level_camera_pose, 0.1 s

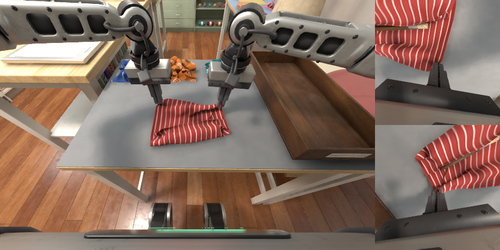R 108 301 322, -5 100 0, -100 -5 5, 2. L -96 297 332, 5 100 0, -100 5 6, 2. Base. Head 0 53. Camera 352, 0 80 61, 100 0 0
R527575330495600500400495505002 L476574333505600500400505506002 B500500500 E500500

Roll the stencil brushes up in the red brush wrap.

R527578335497600500400497504002 L476577338503600501400503505004
